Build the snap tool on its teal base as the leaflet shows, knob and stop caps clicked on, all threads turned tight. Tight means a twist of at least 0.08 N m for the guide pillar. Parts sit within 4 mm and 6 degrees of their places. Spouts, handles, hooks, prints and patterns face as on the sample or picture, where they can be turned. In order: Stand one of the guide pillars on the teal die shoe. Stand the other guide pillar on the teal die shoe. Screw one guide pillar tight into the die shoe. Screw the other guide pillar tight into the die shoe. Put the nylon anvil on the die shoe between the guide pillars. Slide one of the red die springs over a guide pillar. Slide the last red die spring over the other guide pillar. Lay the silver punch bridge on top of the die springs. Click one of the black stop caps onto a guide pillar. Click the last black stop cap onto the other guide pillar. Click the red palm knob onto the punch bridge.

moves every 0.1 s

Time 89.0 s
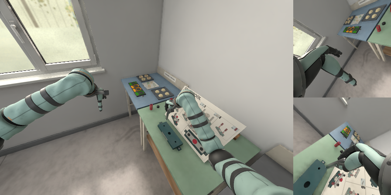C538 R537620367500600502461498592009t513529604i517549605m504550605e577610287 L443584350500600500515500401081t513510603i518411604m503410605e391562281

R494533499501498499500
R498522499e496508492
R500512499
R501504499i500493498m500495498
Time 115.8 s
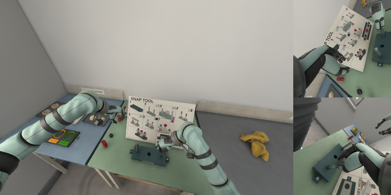C538 R523637312496600501401496512009t513528604i517548605m504550605e580626255 L465604336500600500425500434026t513479604i518441606m504440605e393582276

L513510490500518499500t500503500
L514510490500518499500i500499500
L515510490500518500500
L516510489500518500500
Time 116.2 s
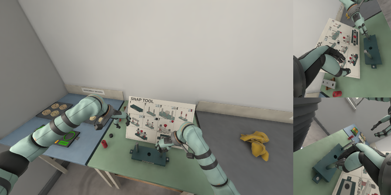C538 R523637312496600501401496512009t513528604i517548605m504550605e580626255 L471609332500600500410500457030t513482604i518440605m504440606e397586277

L515510488500517500500
L516510488500517500500
L517510488500518500500
L517511488500518500500
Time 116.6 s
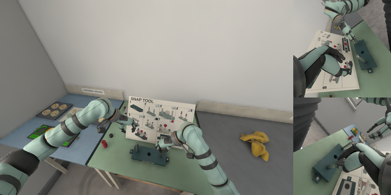C538 R523637312496600501401496512009t513528604i517548605m504550605e580626255 L478615327500600500401500484030t513482604i518439605m504440606e402588279

L516511488500517500500
L516511488500517500500
L515512488500518500500
L512513490500517500500
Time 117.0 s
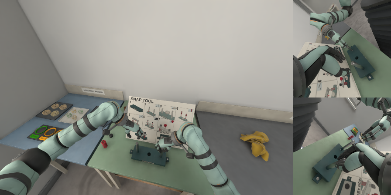C538 R522637312496600501401496512009t513528604i517548605m504550605e580626255 L486620322500600500401500511030t513482604i518439605m504440606e408591282

L509513492500515500500e515508503
L505510495500511500500
L502507497500507500500
L501504499
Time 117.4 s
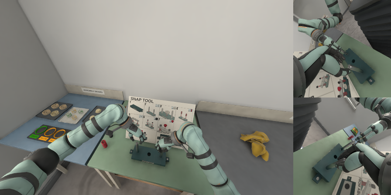C538 R522637312496600501401496512009t513528604i517548605m504550605e580626255 L489626319500600500404500528030t513482604i518439605m504440606e413593282

L499503499
hold
hold
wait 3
L499497499
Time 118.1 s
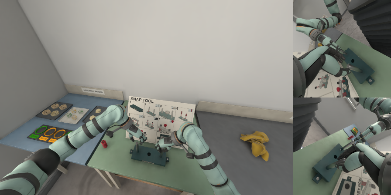C538 R522637312496600501401496512009t513528604i517548605m504550605e580626255 L488627320500600500404500529030t513482604i518439605m504440606e413594282

hold
hold
hold
L499505498
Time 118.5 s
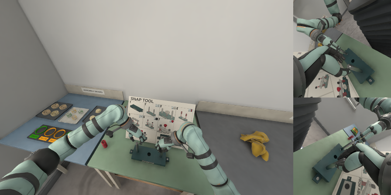C538 R522637312496600501401496512009t513528604i517548605m504550605e580626255 L488627320500600500404500529030t513482604i518439605m504440606e413594282

L499512498
L499517499
L499518499
L499516499
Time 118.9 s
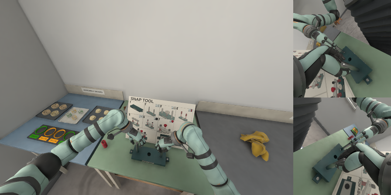C538 R522637312496600501401496512009t513528604i517548605m504550605e580626255 L488635319500600499404500529030t513482604i518439605m504440606e414597280

L500511499
L499505499
hold
hold
L500499499t500497500i500503500m500504500
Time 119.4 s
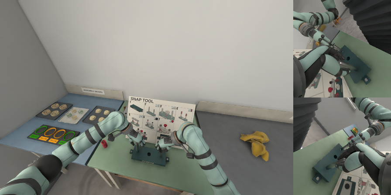C538 R522637312496600501401496512009t513528604i517548605m504550605e580626255 L488637319500600500404500529030t513482604i518439605m504440606e414599279

Lt500491500i500509500m500509500
Lt500497500i500504500m500502500
Lt500494499i500504499m500502499
Lt500497500i500504500m500505500
